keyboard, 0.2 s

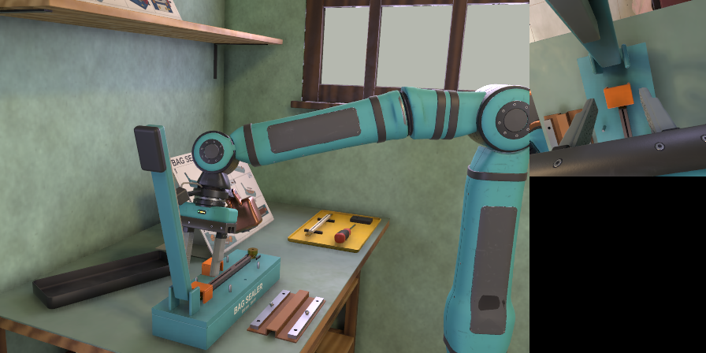R -115 378 911, -11 96 -26, -92 0 40, 56. Camera 1305, 1 21 98, 100 -3 0

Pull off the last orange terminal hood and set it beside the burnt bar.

-
